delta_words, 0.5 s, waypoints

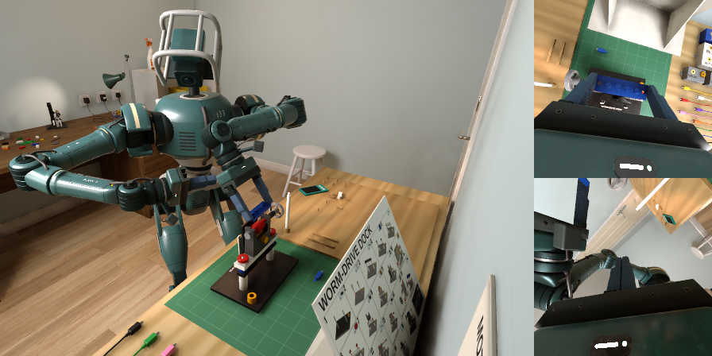R -144 392 814, 87 0 50, -25 87 43, 0. L -12 413 707, 51 81 -29, -50 1 -86, 86. Base. Camera 637, 1 42 91, 100 -3 0

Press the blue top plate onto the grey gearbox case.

R right 1 open 5 L down 12 near 1 tipaway 0 close 10 B500500500
